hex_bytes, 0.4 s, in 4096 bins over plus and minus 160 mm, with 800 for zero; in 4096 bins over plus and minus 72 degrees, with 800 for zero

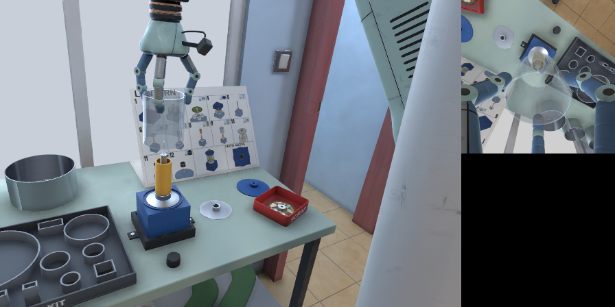R -119 174 624, 0 100 0, -85 0 -52, 81, tips 0 -49 147, 42 24 147, -42 24 147. Camera 503, 4 41 91, 99 -10 0

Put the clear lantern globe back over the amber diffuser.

80D7FEB5D800800800888800800800800800800800800800
